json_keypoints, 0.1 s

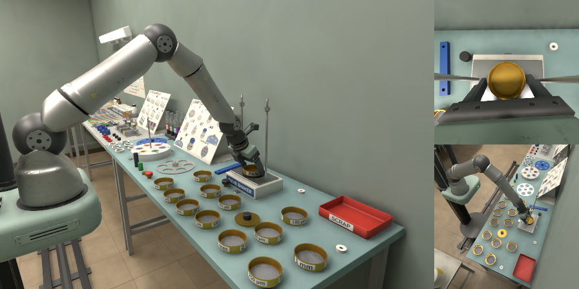R 709 -1 81, 49 5 -87, 10 -100 0, 88. Base. Camera 44 -810 500, 51 81 -29, 84 -54 -3
{"arm": {"points": [650.1, -6.7, 184.7, 704.2, 52.9, 80.6, 714.7, -54.9, 80.7]}, "base": [0.0, 0.0, 0.000]}

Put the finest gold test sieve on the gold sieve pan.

{"arm": {"points": [625.9, -8.9, 199.9, 680.5, 50.9, 96.1, 691.0, -56.9, 96.0]}}
